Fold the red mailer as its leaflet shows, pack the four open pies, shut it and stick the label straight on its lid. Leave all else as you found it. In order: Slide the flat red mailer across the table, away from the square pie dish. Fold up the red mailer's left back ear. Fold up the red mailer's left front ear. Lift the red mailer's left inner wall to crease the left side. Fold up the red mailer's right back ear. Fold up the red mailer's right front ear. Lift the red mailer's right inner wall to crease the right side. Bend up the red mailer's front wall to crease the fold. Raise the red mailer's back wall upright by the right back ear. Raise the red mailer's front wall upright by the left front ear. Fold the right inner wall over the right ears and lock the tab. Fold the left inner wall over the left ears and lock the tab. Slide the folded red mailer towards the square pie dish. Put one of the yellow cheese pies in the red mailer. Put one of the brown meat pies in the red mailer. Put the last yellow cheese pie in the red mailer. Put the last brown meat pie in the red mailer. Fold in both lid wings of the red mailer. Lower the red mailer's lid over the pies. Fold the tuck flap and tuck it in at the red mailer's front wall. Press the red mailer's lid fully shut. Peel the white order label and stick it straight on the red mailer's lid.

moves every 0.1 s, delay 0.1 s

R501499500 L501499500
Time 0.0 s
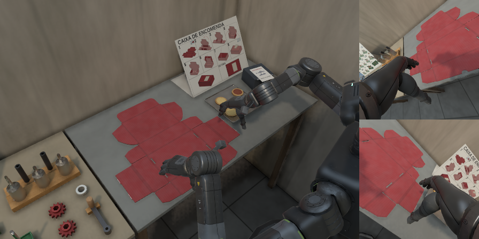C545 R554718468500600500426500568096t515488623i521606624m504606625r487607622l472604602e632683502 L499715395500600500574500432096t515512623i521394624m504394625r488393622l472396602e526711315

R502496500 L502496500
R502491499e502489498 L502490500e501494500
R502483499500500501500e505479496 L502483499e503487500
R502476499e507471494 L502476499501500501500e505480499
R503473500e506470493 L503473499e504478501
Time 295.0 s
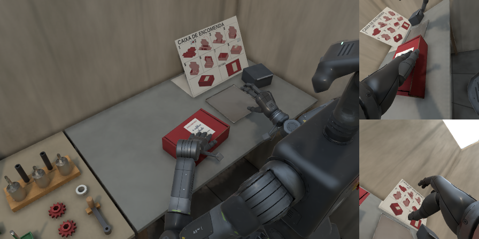C545 R571706488450539578469408526089t515495624i524599626m506599625r490540566l479540559e675687468 L520736434507599509468510406031t555396575i527355595m505346601r482355597l460378585e496716335

hold
Rm500502500
Lm501506507r500501501
Rt500498499i500502499m500503500 Lm501506508
Lm501507508
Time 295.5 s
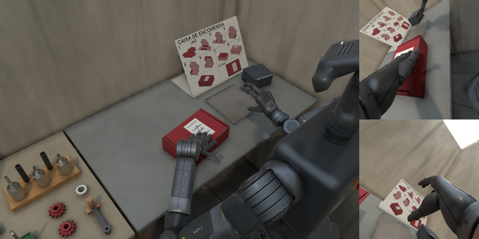C545 R571706488450539578469408526095t515492624i524601625m506602625r490540566l479540559e675687468 L520736433507599508468510406031t555396575i527355595m505345600r482354597l460378585e496716335

Rm500502500 L500504500
Rt500499500i500501500 Lm500508509r500502502
hold
Lm500507508
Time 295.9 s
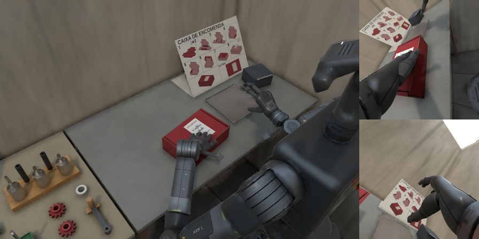C545 R571706488450539578469408526096t515490624i524604625m506604625r490540566l479540559e675687468 L520736434507599509468510406031t555396575i527355595m505345601r482355597l460378585e496716336

Lm500508508
hold
hold
hold
L500495499
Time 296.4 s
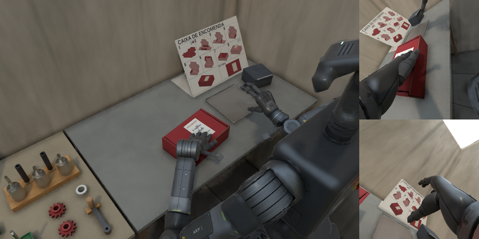C545 R571706489450539577469408526096t515490624i524603625m506604625r490540566l479540559e675687468 L521736434507599509468511406031t555396575i527355595m505346601r482355597l460378585e496716336

L498486498m500508509
L489479490r500500501
L477477479498500501500r500499499
L470476470499501501500m500496496
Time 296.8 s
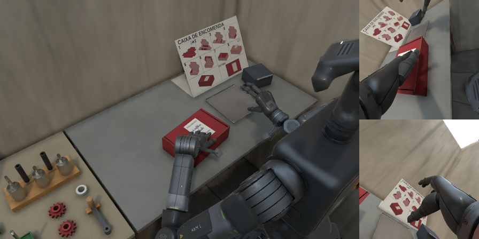C545 R571706489450539577469408526096t515490624i524603625m506604625r490540566l479540559e675687468 L517730430506600506468508406027t555396575i527355595m505353609r482355598l460378585e491713334

L467476466500501501500m500494493
L466476466500501501500m500494493
L466477466500501502500
R500500500 L467477467e489474465
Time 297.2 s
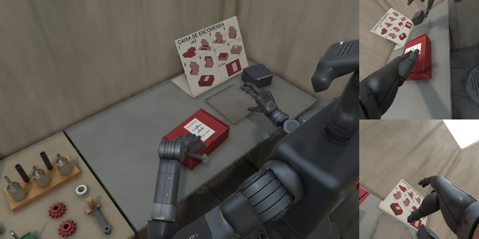C545 R571706489450539577469408526096t515490624i524603625m506604625r490540566l479540559e675687468 L503720417504600506466507406030t555396575i527355595m505347602r482355597l460378585e484703321

L467477467500500501500e492473464
L467477467500500501500e494471465
L469478469e495471467
L480485480500501501500
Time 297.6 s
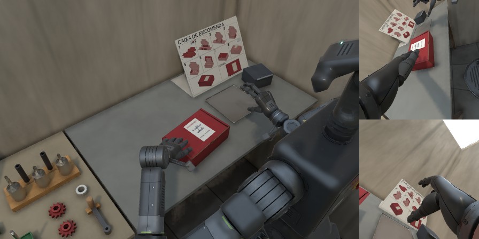C545 R571706488450539577469408526096t515490624i524603625m506604625r490540566l479540559e675687468 L491711404503600507466508406030t555396575i527355595m505347602r482355597l460378585e482692307

L491493492
hold
L500500501
hold
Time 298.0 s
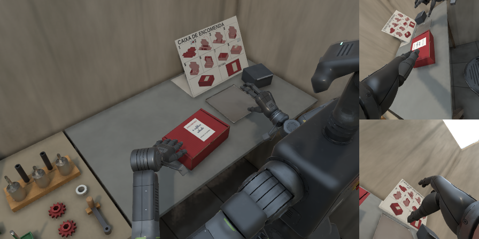C545 R571706488450539577469408526096t515490624i524603625m506604625r490540566l479540559e675687468 L488710402502600507465507407030t555396575i527355595m505347602r482355597l460378585e481690305

hold
hold
hold
hold
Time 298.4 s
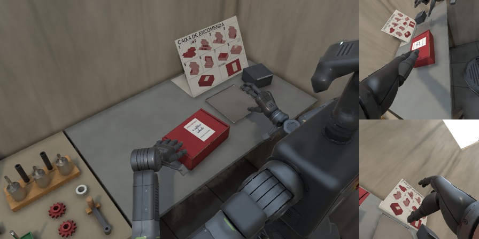C545 R571706488450539578469408526096t515490624i524603625m506604625r490540566l479540559e675687468 L488710402502600507465507407030t555396575i527355595m505347602r482355597l460378585e481690305

hold
hold
hold
hold
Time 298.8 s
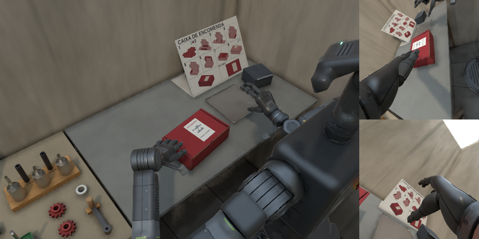C545 R571706488450539578469408526096t515490624i524603625m506604625r490540566l479540559e675687468 L488710402502600507465507407030t555396575i527355595m505347602r482355597l460378585e481690305

done
